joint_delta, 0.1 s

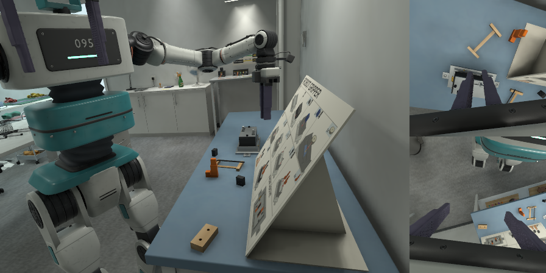R joints 127 35 -84 115 -50 101 -95, 300 -114 363, 0 0 -100, 0 100 0, 128. L joints 37 72 -28 94 81 -99 -120, 424 465 117, 2 -9 -100, 73 -68 7, 20. Torso joints 388. Base. Camera 811 -336 351, -62 72 -32, 78 62 -10

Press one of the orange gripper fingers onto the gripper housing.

L572413484416442463639500 B500500500
